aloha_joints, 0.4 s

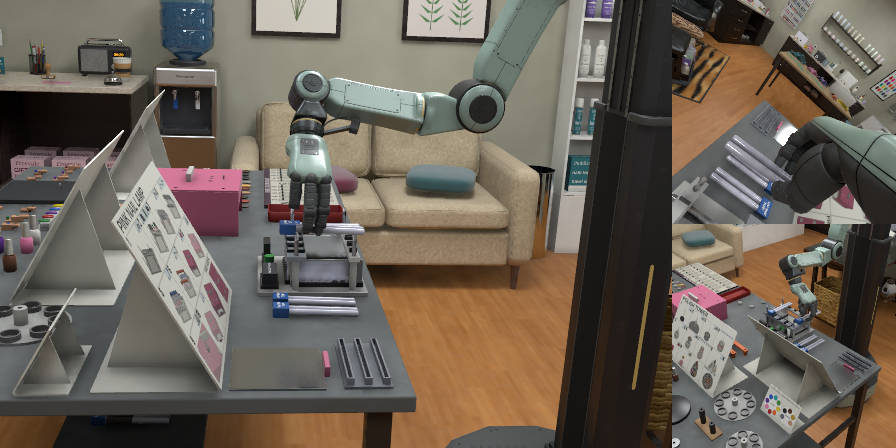R joints -4 18 82 37 -93 -84, 578 157 165, 6 1 -100, -1 100 1, 19, tips 19 38 148, 31 76 150, 8 76 150, -13 51 67. Torso joints 793. Base. Camera 676 1608 577, -10 -96 -27, -100 9 4
[-0.066, 0.316, 1.428, 0.648, -1.624, -1.460, 0.16, 0.019, 0.038, 0.148, 0.031, 0.076, 0.150, 0.008, 0.076, 0.150, -0.013, 0.051, 0.067, 0.793, 0.000, 0.000, 0.000]

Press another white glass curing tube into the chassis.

[0.129, 0.300, 1.441, 0.658, -1.746, -1.612, 0.04, 0.022, 0.065, 0.138, 0.029, 0.063, 0.145, 0.007, 0.064, 0.144, -0.013, 0.051, 0.068, 0.793, 0.000, 0.000, 0.000]
